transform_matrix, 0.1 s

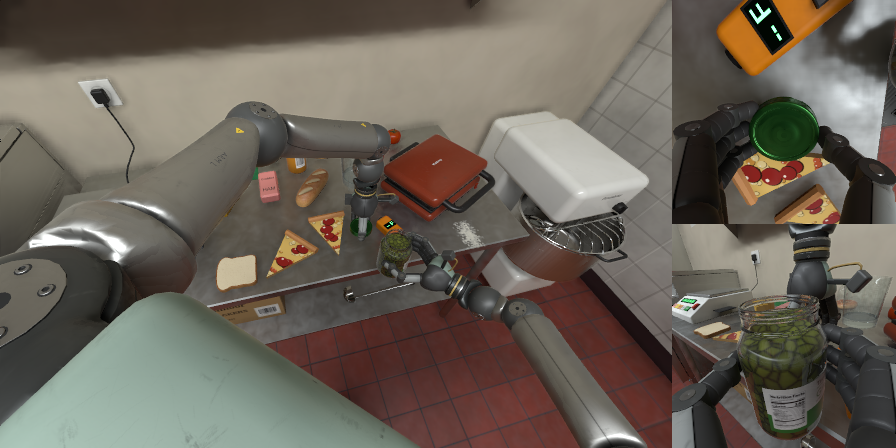R 562 105 887, 15 99 -3, 99 -15 0, 76, tips 0 -48 145, 23 45 147, 0 46 146, -23 46 146. L 636 245 830, -1 1 -100, -89 -46 1, 64, tips 0 41 145, 23 -34 146, 0 -41 147, -23 -33 146. Camera 125 39 1523, 54 31 -78, 50 -87 0
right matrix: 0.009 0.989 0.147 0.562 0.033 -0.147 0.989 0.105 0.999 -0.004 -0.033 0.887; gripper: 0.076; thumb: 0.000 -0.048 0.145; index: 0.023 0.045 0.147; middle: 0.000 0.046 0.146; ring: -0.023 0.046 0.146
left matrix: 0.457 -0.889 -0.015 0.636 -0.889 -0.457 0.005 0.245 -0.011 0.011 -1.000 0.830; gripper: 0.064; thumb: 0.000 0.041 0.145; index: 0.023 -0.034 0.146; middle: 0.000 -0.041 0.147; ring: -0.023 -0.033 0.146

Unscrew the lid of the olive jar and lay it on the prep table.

right matrix: 0.008 0.989 0.148 0.562 0.030 -0.148 0.989 0.104 1.000 -0.003 -0.031 0.890; gripper: 0.062; thumb: 0.000 -0.012 0.137; index: 0.023 0.025 0.145; middle: 0.000 0.026 0.144; ring: -0.023 0.026 0.144
left matrix: 0.457 -0.890 -0.011 0.634 -0.890 -0.457 0.005 0.245 -0.009 0.007 -1.000 0.813; gripper: 0.049; thumb: 0.000 0.006 0.135; index: 0.023 -0.013 0.141; middle: 0.000 -0.021 0.144; ring: -0.023 -0.014 0.142
